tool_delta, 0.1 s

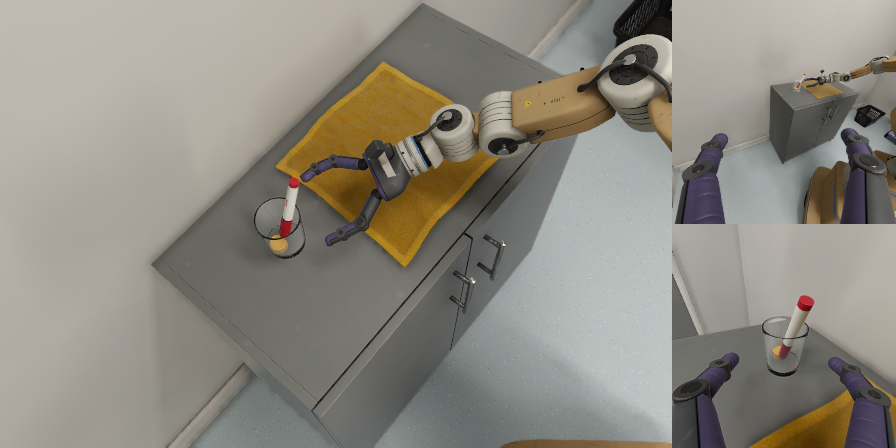R -118 833 469, -90 29 -31, -33 -2 94, 104, tips 0 -61 146, 0 60 146. L -47 572 -355, -28 37 89, 93 -13 35, 126, tips 0 75 146, 0 -74 147. Camera 908, -10 88 46, 99 11 0

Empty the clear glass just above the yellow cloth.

R492492506486508505501t500499500i500501500 L500500500500500500500
